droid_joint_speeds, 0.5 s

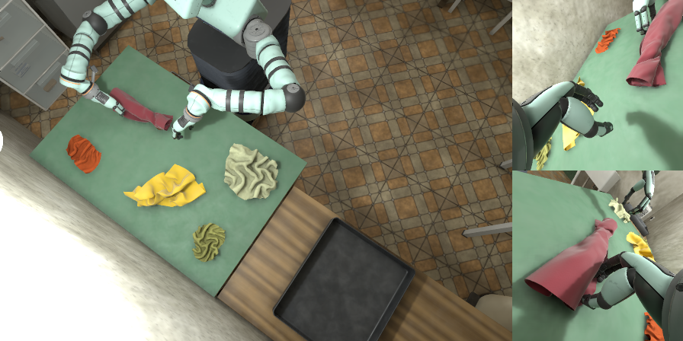R joints 94 51 -42 75 133 -101 -19, 656 -120 13, 0 -1 -100, -3 100 -1, 34, tips 12 14 104, 18 61 105, 4 61 105. L joints 122 87 -79 120 104 -73 64, 590 191 90, 0 0 -100, -93 37 0, 32, tips 13 -17 104, 18 -61 105, 4 -61 105. Torso joints 39. Base. Camera 797 667 1245, -20 -15 -97, -57 82 -1

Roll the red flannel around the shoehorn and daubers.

[0.01, -0.02, -0.01, -0.01, -0.02, 0.01, 0.01, 0.85, 0.001, -0.003, 0.001, 0.000, -0.013, 0.000, 0.000, -0.015, 0.000, 0.00, 0.00, 0.00, 0.00, 0.00, 0.00, 0.00, 0.60, 0.000, 0.000, 0.000, 0.000, 0.000, 0.000, 0.000, 0.000, 0.000, 0.000, 0.000, 0.000, 0.000]
